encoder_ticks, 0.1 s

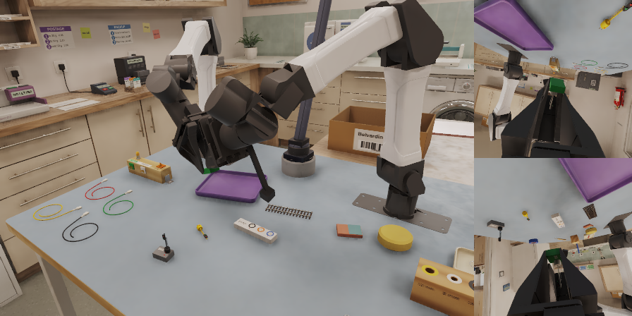R joints 29 -9 124 25 53 -35, 318 -60 123, 15 78 -61, -98 19 1, 24. L joints 34 6 110 24 34 -44, 320 -23 145, -16 -89 -42, 98 -18 0, 36. Camera 755 422 424, -69 -61 -40, -64 76 -6
2380,1942,3459,2333,2646,1646,24,2430,2116,3302,2316,2433,1544,36

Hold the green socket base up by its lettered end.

2380,1942,3460,2333,2645,1646,14,2433,2118,3302,2311,2433,1545,36
